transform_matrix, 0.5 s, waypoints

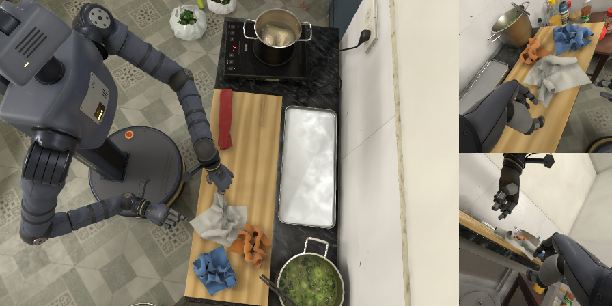R 390 -277 759, 83 -15 -53, 51 -15 85, 17, tips 15 24 124, 16 69 126, 6 43 74, -10 40 66, -21 39 60. L 498 -150 825, -21 -2 -98, -82 54 17, 17, tips 15 -24 124, 15 -69 125, 6 -44 74, -10 -40 66, -21 -39 59. Base. Camera 577 -389 2007, -4 30 -95, 99 14 1
right matrix: 0.210 0.509 0.835 0.390 0.976 -0.151 -0.154 -0.277 0.048 0.847 -0.529 0.759; gripper: 0.017; thumb: 0.015 0.024 0.124; index: 0.016 0.069 0.126; middle: 0.006 0.043 0.074; ring: -0.010 0.040 0.066; little: -0.021 0.039 0.060
left matrix: -0.525 -0.824 -0.214 0.498 -0.840 0.542 -0.023 -0.150 0.135 0.168 -0.977 0.825; gripper: 0.017; thumb: 0.015 -0.024 0.124; index: 0.015 -0.069 0.125; middle: 0.006 -0.044 0.074; ring: -0.010 -0.040 0.066; little: -0.021 -0.039 0.059
base: 0.000 0.000 0.000

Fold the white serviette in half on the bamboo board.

right matrix: 0.210 0.509 0.835 0.436 0.976 -0.151 -0.154 -0.288 0.048 0.848 -0.529 0.760; index: 0.015 0.069 0.125
left matrix: -0.480 -0.851 -0.214 0.492 -0.867 0.498 -0.034 -0.175 0.135 0.169 -0.976 0.792; middle: 0.006 -0.044 0.073
